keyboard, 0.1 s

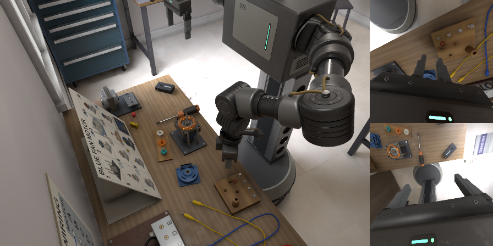R -47 519 949, 0 100 0, -53 0 85, 110. L 109 799 551, 0 100 0, -15 0 -99, 27. Base. Camera 895, -4 74 68, 100 5 0

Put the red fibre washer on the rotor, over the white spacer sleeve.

L> d7 f9 s9 q4
